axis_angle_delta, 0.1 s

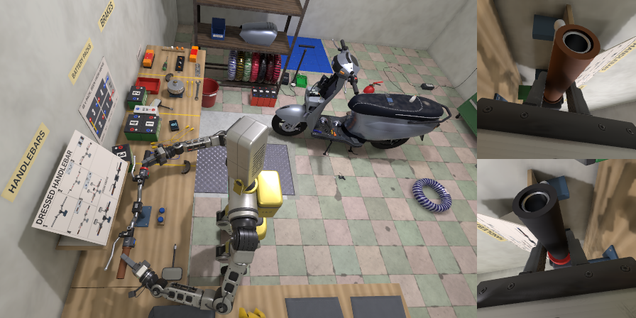R 558 -256 160, 83 56 0, 0 0 -100, 32. L 564 238 161, 80 -59 14, -17 0 99, 32. Base. Camera 201 466 1353, -12 -54 -83, -99 4 12

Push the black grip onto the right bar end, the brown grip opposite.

right position: 0.0 0.4 0.0; rotation: 0.00 0.00 1.00 0.5; gripper: 2.2
left position: -0.1 -1.3 0.0; rotation: 0.00 0.00 -1.00 0.5; gripper: 0.0
base: 0.0 0.0 0.0
